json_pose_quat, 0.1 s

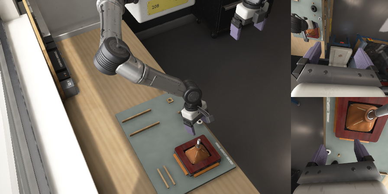R 567 -129 97, 30 9 -95, 29 -96 0, 76. L 497 92 443, 0 0 -100, 0 100 0, 94. Camera 1130 -570 1096, -61 24 -75, 44 90 -7
{"right": {"position": [0.567, -0.129, 0.097], "rotation": [0.022, -0.977, -0.146, -0.155], "gripper": 0.076}, "left": {"position": [0.497, 0.092, 0.443], "rotation": [0.000, 0.000, -1.000, 0.000], "gripper": 0.094}}

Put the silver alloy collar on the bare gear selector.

{"right": {"position": [0.543, -0.107, 0.097], "rotation": [0.018, -0.977, -0.189, -0.093], "gripper": 0.050}}
